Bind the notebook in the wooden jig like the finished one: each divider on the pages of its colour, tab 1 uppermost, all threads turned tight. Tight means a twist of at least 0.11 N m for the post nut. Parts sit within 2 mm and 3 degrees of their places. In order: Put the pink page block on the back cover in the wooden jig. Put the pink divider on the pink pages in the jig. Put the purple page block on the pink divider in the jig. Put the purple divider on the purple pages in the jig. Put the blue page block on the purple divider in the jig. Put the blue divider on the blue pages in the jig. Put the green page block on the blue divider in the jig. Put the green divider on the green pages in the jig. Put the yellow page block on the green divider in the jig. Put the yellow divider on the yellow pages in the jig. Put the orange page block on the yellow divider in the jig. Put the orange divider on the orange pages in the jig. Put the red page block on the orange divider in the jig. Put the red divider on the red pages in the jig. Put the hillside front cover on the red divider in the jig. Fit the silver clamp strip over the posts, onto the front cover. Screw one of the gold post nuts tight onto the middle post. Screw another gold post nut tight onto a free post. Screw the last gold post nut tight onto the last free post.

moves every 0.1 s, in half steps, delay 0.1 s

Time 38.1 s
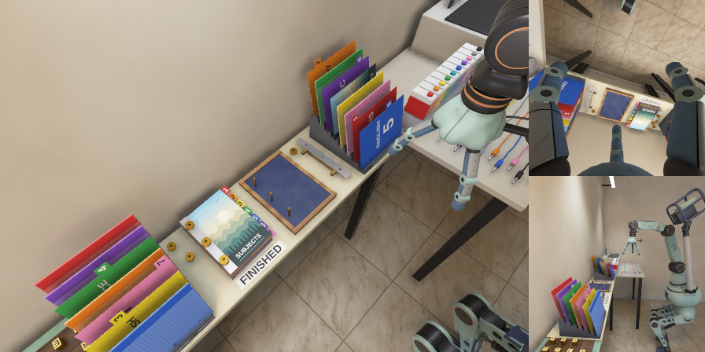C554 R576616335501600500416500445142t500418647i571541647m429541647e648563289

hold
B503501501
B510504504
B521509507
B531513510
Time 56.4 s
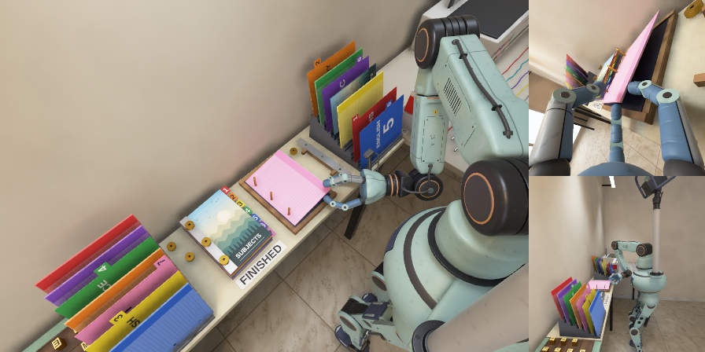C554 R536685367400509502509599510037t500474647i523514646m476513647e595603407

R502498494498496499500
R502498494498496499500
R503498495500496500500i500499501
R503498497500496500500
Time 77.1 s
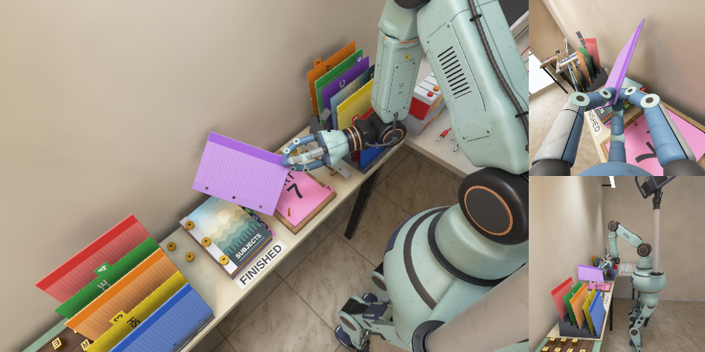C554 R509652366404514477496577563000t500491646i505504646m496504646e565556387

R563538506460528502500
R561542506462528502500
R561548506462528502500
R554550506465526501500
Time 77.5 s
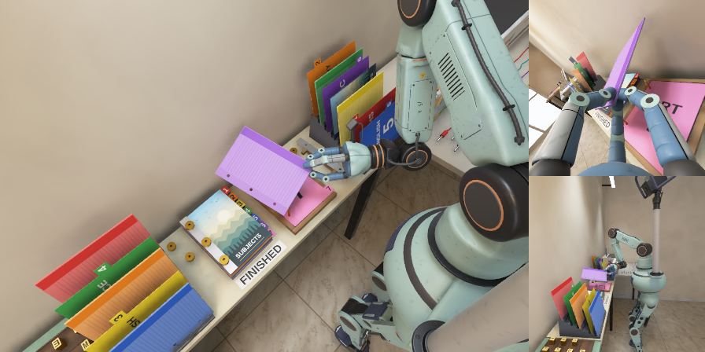C554 R521659368401508493505591541000t500491646i505504646m496504646e577573399

R545550503469522500500
R532544502477518502500
R522534502485512500500
R513522499492506500500
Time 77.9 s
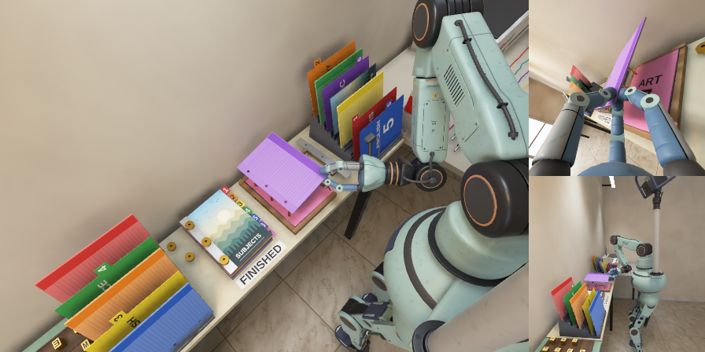C554 R532669370401508509509598515000t500491646i505504646m496504646e590590406

R504510499
hold
hold
R502506501
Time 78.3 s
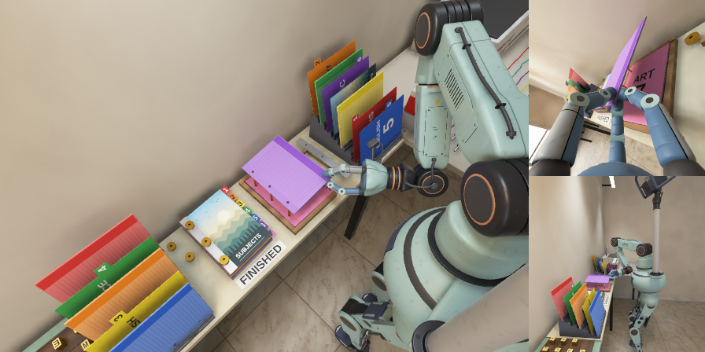C554 R535673370401508513510599509000t500491646i505504646m496504646e592594406

R502512499502498501500
R502516499
R502514499501498502500
R502508501
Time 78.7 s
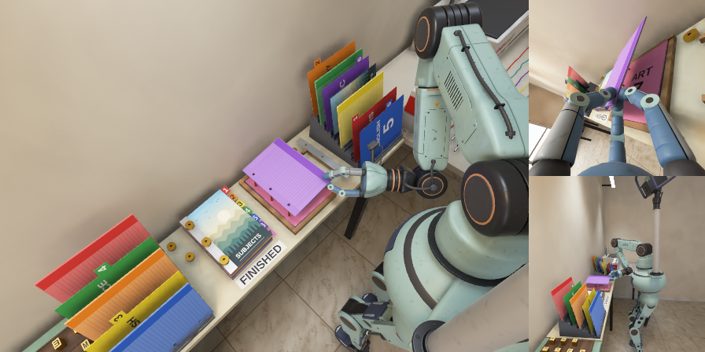C554 R535676370401508512509599510000t500491646i505504646m496504646e593596407

hold
hold
R501504498
R501508498
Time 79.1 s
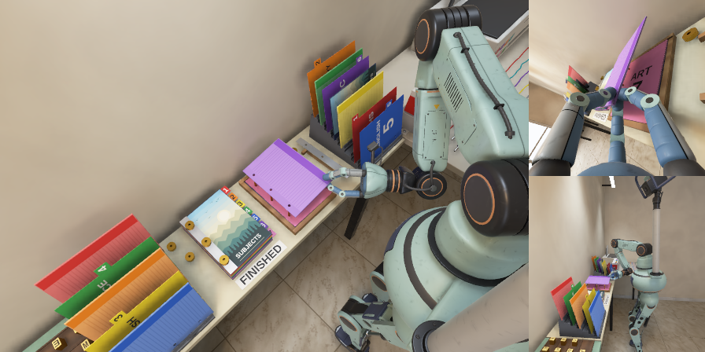C554 R535677370401507512509599511000t500491646i505504646m496504646e593597407

R500512500
R500512500
R500514500
R502518501
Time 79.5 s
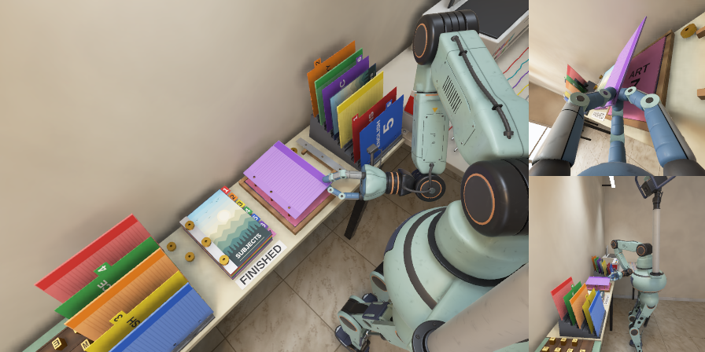C554 R535679369401507512509599511000t500491646i505504646m496504646e593600407

R500522500
R500524500
R500522500
R500516500
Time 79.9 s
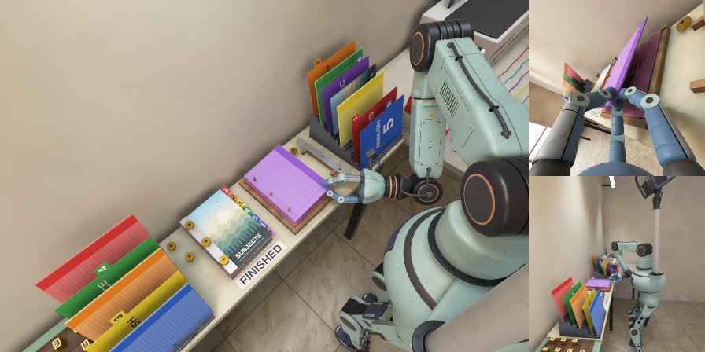C554 R535684369401507512508599511000t500491646i505504646m496504646e593605407

hold
R500502500
hold
hold
Rt500517490i480488485m520488485
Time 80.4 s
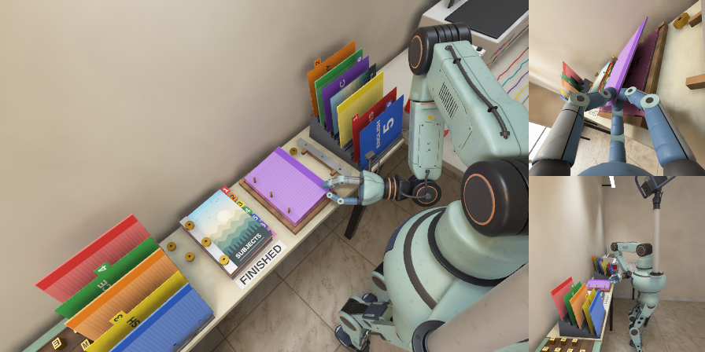C554 R535686369401507512509599511000t500491646i505504646m496504646e593607407

Rt500501500i499500500m501500500
Rt500498500i502501500m498501500
Rt500497499i503502499m497502499
Rt500493499i507503499m492504499
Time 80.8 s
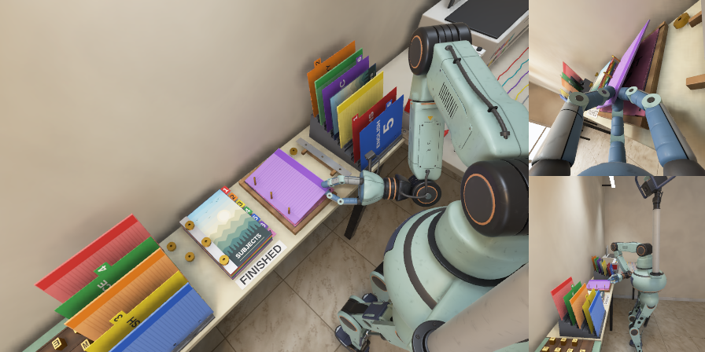C554 R535686369401507512509599511003t500488647i507505647m494505647e593607407

Rt500492499i507503500
Rt500496500i506502501m494502501
hold
Rt500501501
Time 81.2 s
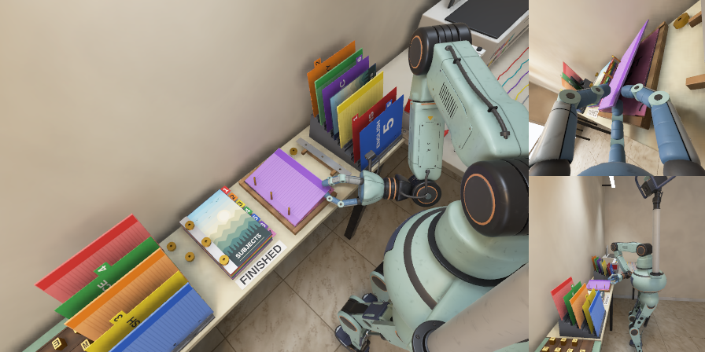C554 R535686369401507512508599511019t500482646i514509646m486509646e593607407

Rm498500500
R520496501502500499500
R554488500505498497500i501500500
R579472506509492498500
R585458516515486498500
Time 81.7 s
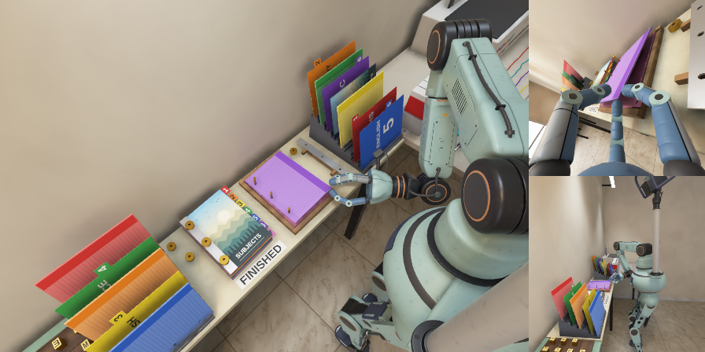C554 R543684370401508511509599513020t500482647i515509646m484509646e603605407

R579440529524480494500
R569426543533474492500
R556418554537472493500
R546416560537470493500
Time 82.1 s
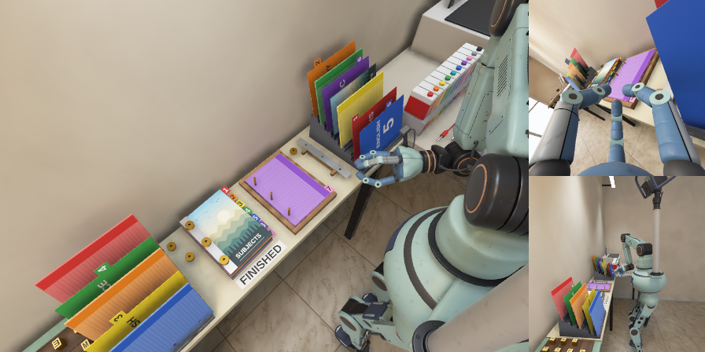C554 R559670377401511498510593534020t500482647i515509646m484509646e622582400

R536418567539468492500
R528424576539468494500
R519430584539468494500
R512436588537470493500
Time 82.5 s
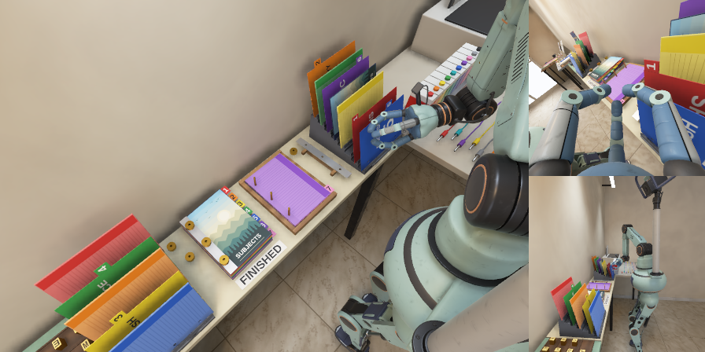C554 R566655389404519481505581558020t500482647i515509646m484509646e617557390

R507440591536470495500
R506444597536468495500
R503450598536468495500
R501456598536470495500
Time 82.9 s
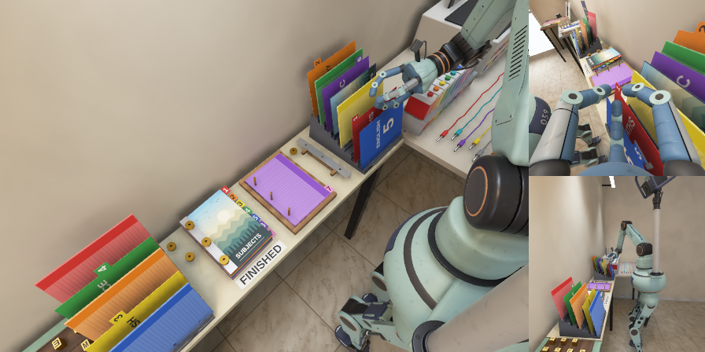C554 R569641411413533464489559580020t500482647i515509646m484509646e609549386

R501460599536470495500
R500462601536468495500
R499472599536468495500
R497480597536468495500
